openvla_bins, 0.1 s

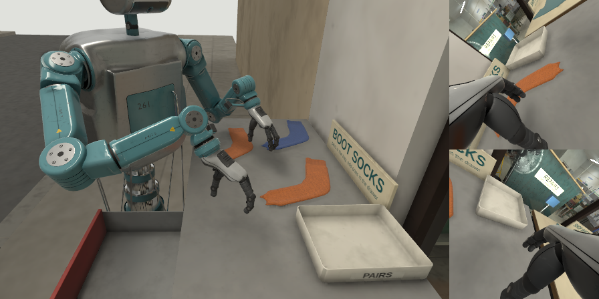R 16 127 728, -2 88 47, 85 26 -45, 87, tips 15 -4 125, 21 97 126, 4 98 125. L 137 -25 1078, 1 88 48, -71 -33 62, 87, tips 15 4 125, 21 -97 126, 4 -98 125. Base. Camera 1401, 2 -88 -47

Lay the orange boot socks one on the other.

135 125 139 130 115 120 182 128 132 128 128 125 128 128 124 128 143 127 132 127 144 131 181 128 125 128 128 131 128 128 132 128 128 128 128
